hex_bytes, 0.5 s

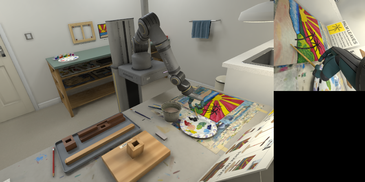R 288 519 730, -4 99 -13, 97 0 -23, 6, tips 15 27 90, 15 53 92, 5 37 62. Base. Camera 551, -4 45 89, 100 10 0

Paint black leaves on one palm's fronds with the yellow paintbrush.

7EA7FF76F8046017FBEDE800800800800800800800800800800800800
